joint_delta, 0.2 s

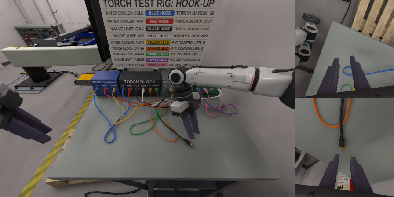R joints 95 24 -105 83 106 -107 -161, 412 -195 72, -39 -33 -86, 64 -77 0, 27. L joints 81 87 -59 127 106 -96 -14, 337 329 180, 11 -17 -98, 84 54 0, 27. Torso joints 371. Base. Head 1 41. Camera 154 1 489, 76 1 -65, 1 -100 0

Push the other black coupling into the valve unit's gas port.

R506488491549484513471500 L500500500501500499501500 B500500500
